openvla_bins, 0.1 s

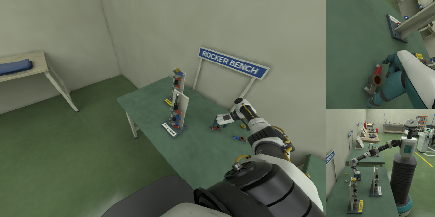R 406 139 814, -2 56 83, -100 2 -4, 66, tips 15 -8 124, 15 102 125, 7 44 74, -10 40 66, -22 39 59. Base. Head -26 44. Camera 703, 1 -70 -72

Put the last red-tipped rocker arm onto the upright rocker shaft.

128 130 130 128 128 128 174 128 128 128 128 128 128 128 128 128 128 128 128 128 128 128 128 128 128 128 128
